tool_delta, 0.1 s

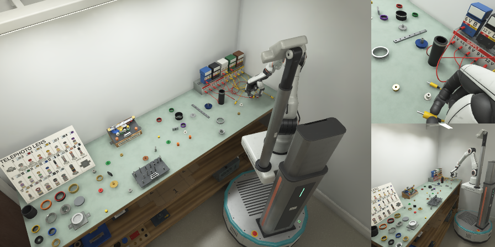R 425 1199 1395, 2 94 -34, -87 18 46, 0, tips 25 53 154, 26 79 156, 9 64 89, -14 60 80, -31 59 72. Base. Camera 2110, -5 72 69, 100 7 0

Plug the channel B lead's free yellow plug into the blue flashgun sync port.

R480507451504503529500t501510496i502491495m500500500r499501500l501500500 B500500500
